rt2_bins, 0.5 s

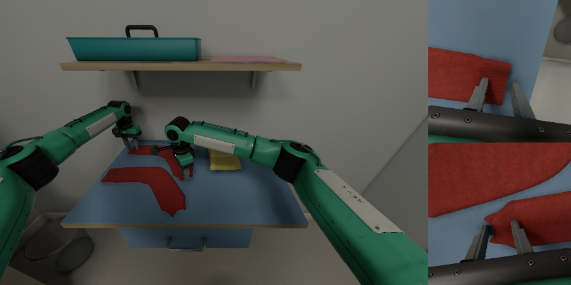R 595 123 834, 0 0 -100, 86 51 0, 38. L 780 419 834, -1 0 -100, 6 100 0, 38. Base. Head 0 33. Camera 146 2 1286, 83 0 -55, 0 -100 0

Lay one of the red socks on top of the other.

0 136 133 127 128 128 128 239 127 118 126 127 127 128 255 128 128 128 128 128
